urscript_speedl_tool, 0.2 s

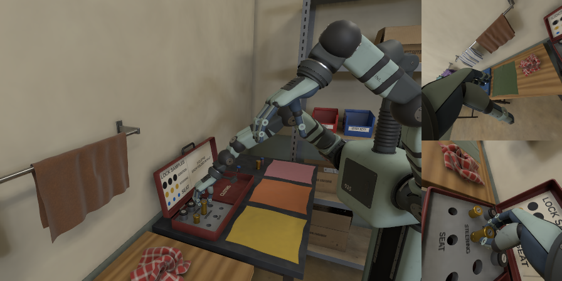R -39 539 868, -4 100 0, -94 -4 -33, 17, tips 13 23 104, 20 53 105, 5 52 105, -8 36 47. L 140 145 487, 0 100 0, 99 0 16, 81, tips 13 10 103, 18 -89 104, 3 -89 105, -11 -90 102. Base. Camera 616, -1 30 95, 100 2 0

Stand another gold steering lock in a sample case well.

speedl(in_tool([-0.001, -0.001, 0.016, 0.00, 0.00, 0.00]), a=5) # right
rq_move(247) # right
set_thumb([0.000, 0.000, 0.000]) # right
set_index([0.000, 0.000, 0.000]) # right
set_middle([0.000, 0.000, 0.000]) # right
set_ring([0.000, 0.000, 0.000]) # right
speedl(in_tool([0.000, 0.000, 0.000, 0.00, 0.00, 0.00]), a=5) # left
rq_move(0) # left
set_thumb([0.000, 0.000, 0.000]) # left
set_index([0.000, 0.000, 0.000]) # left
set_middle([0.000, 0.000, 0.000]) # left
set_ring([0.000, 0.000, 0.000]) # left
set_base([0.000, 0.000, 0.00])
